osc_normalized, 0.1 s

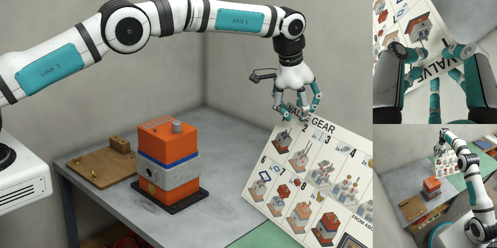R 811 -249 258, 24 -4 -97, 95 -18 24, 48, tips 0 -32 146, 31 -10 146, 19 27 146, -18 25 147, -30 -10 146. Base. Camera -161 -920 755, 59 69 -42, 75 -66 -1

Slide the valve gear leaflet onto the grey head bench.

[0.000, 0.001, -0.003, 0.000, 0.000, 0.000, 0.49, 0.000, 0.009, 0.000, -0.007, 0.005, 0.000, 0.000, 0.000, 0.000, 0.005, -0.007, 0.000, 0.007, 0.001, 0.000, 0.000, 0.000, 0.000]
